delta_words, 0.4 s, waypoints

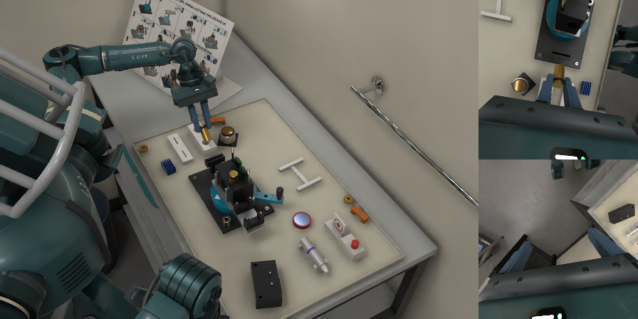R -58 766 325, 0 100 0, 12 0 99, 110. L -97 955 1039, 20 90 -39, -88 0 -47, 21. Base. Camera 1935, 0 72 69, 100 0 0

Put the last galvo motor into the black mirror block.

R down 1 L right 14 down 19 near 46 tipnear 30 tipright 17 close 21 B500500500
